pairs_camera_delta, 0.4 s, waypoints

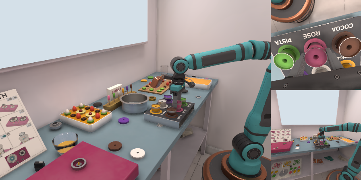R 239 78 1089, 2 94 33, -53 29 -80, 52. Base. Camera 524, -2 -94 -33

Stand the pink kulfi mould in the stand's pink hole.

position x=+1 y=+12 z=+5 grip=-10 | base forward=+0 left=+0 turn_left=+0.0
